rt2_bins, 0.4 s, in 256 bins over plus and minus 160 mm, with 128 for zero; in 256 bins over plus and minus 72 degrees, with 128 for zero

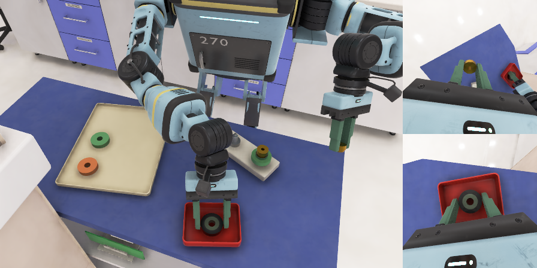R 688 55 21, 47 12 -88, 25 -97 0, 54. L 496 314 141, 47 7 -88, 63 -72 28, 27. Base. Camera 1022 109 697, -65 -15 -74, -21 98 -1

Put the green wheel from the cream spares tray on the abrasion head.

0 128 128 132 128 128 128 105 128 128 128 128 128 128 206 128 128 128
